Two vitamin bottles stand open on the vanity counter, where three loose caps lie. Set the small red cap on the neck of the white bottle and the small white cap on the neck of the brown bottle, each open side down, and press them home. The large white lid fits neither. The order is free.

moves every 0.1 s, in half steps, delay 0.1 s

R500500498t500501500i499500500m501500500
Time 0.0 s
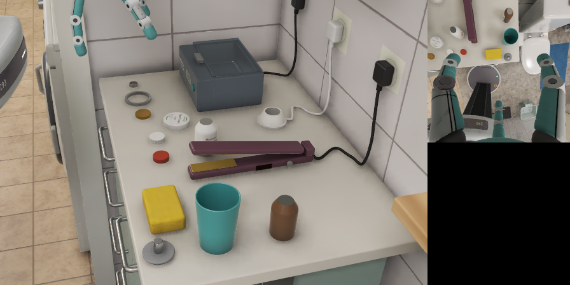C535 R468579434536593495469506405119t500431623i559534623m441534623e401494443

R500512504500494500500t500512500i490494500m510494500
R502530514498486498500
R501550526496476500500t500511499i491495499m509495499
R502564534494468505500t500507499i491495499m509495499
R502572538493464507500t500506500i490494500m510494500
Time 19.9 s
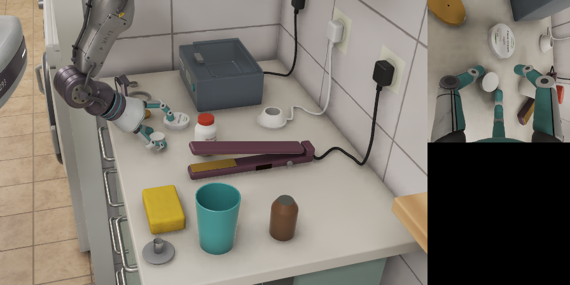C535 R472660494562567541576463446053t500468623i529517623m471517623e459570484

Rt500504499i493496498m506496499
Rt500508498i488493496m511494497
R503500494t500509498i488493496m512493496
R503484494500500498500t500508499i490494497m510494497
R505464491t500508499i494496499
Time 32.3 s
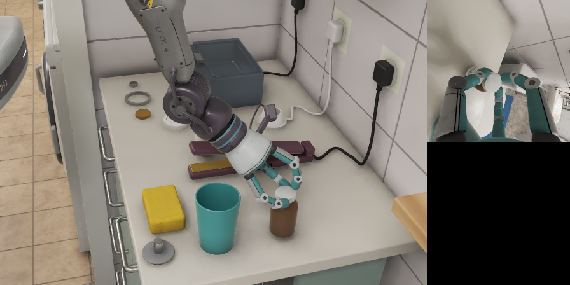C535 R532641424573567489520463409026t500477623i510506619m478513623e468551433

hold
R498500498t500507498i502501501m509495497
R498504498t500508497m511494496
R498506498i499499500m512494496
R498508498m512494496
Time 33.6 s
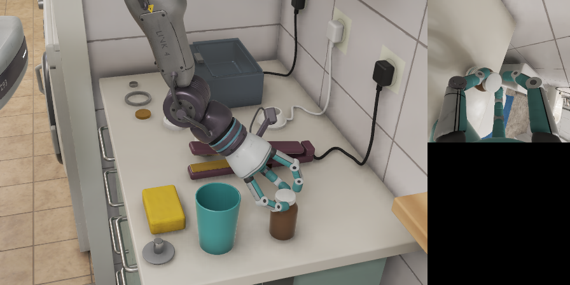C535 R532643424573567489520463409028t500477623i512507620m478513623e468552433

Rt500496500i503502500m497502500
Rt500490500i513507502m491505500
Rt500489500i514508503m489506500
Rt500493500i513507503m495503500
Rt500498500m499500500
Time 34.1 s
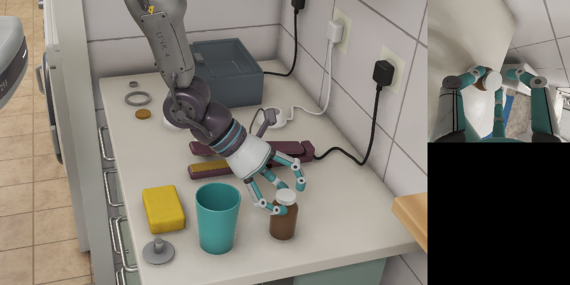C535 R532644424573567489520463409047t500467623i521512622m471517623e468552433

Ri504503501
Rt500501500
R494488501
R488474501
R476458503
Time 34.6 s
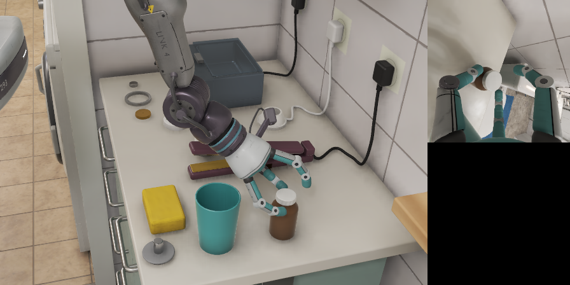C535 R532642424573567489520463409054t500466623i529516624m470517623e468550433

R462442502
R450436505
R442438506
R444446506
R454458505
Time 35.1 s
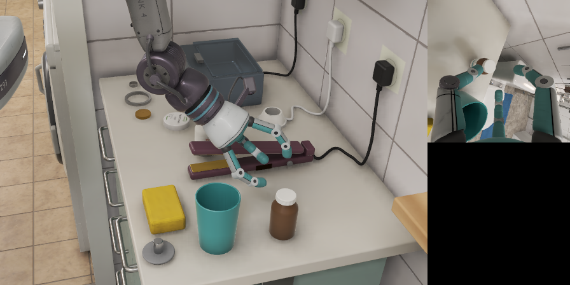C535 R520627426573567489520463409054t500466623i529517624m470517623e461532434

R470474501
R488488499
hold
R500500498
hold
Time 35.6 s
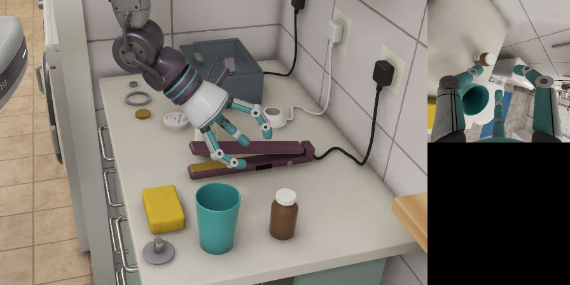C535 R515622426573567489520463409054t500466623i529517624m470517623e459528434

hold
hold
hold
hold
hold
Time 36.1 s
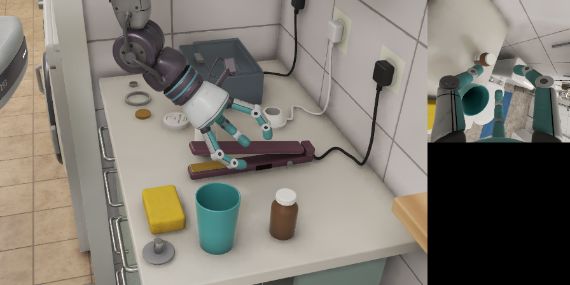C535 R515622426573567489520463409054t500466623i529517624m470517623e459528434

hold
hold
hold
hold
hold
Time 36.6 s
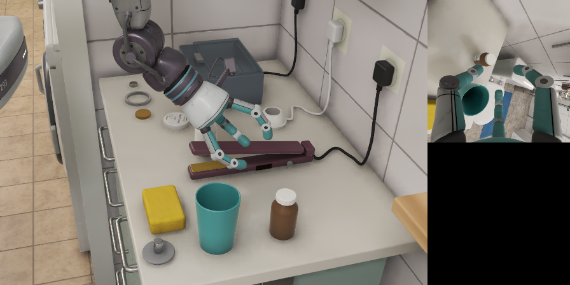C535 R515622426573567489520463409054t500466623i529517624m470517623e459528434

done
